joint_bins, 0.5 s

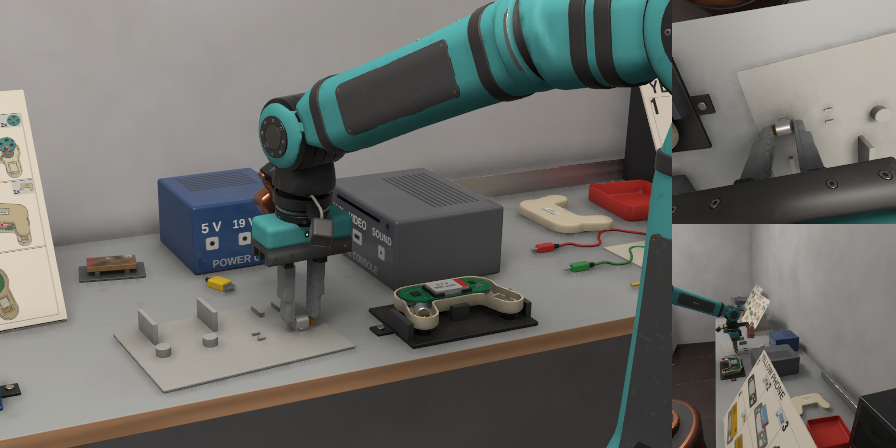R joints -18 -8 122 -1 63 11, 532 147 32, 6 1 -100, -12 99 0, 24. Camera -591 572 542, 87 -37 -32, -39 -92 1

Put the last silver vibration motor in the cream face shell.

128 128 128 128 128 128 53
